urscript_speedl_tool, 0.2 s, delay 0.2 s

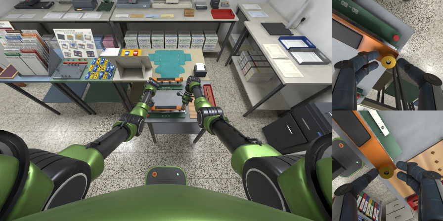R 152 839 524, 0 100 2, 49 -2 87, 34, tips 0 -26 146, 12 25 146, -12 25 147. L -152 838 523, 0 100 1, -90 1 -44, 34, tips 0 27 145, 12 -25 146, -12 -25 146. Base. Camera 961, 0 87 50, 100 0 0

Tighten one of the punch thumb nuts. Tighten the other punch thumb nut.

speedl(in_tool([0.003, -0.001, 0.001, -0.01, -0.01, -2.07]), a=5) # right
rq_move(186) # right
set_thumb([0.000, 0.000, 0.000]) # right
set_index([0.000, 0.000, 0.000]) # right
set_middle([0.000, 0.000, 0.000]) # right
speedl(in_tool([-0.003, -0.004, 0.002, 0.01, 0.02, -2.02]), a=5) # left
rq_move(186) # left
set_thumb([0.000, 0.000, 0.000]) # left
set_index([0.000, 0.000, 0.000]) # left
set_middle([0.000, 0.000, 0.000]) # left
set_base([0.000, 0.000, 0.00])
